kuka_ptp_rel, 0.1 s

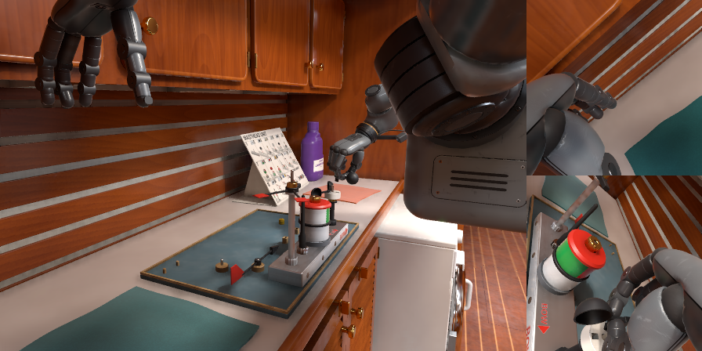R joints 72 134 -93 136 153 -36 -86, 369 -346 178, 23 10 -97, 47 86 20, 0, tips 17 37 107, 24 51 109, 6 45 67, -13 42 59. L joints 61 138 -39 141 114 -54 35, 428 335 397, 0 0 -100, -100 0 0, 96, tips 17 13 122, 29 -106 123, 6 -107 125, -18 -107 121. Torso joints 762. Base. Camera 48 630 390, 49 -85 -20, -87 -50 -1

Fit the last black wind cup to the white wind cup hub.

R: PTP_REL {A1 -0.77, A2 -0.66, A3 0.52, A4 -0.06, A5 -0.83, A6 0.15, A7 1.15}
L: PTP_REL {A1 -0.04, A2 -0.05, A3 0.01, A4 -0.03, A5 -0.04, A6 -0.01, A7 0.02}
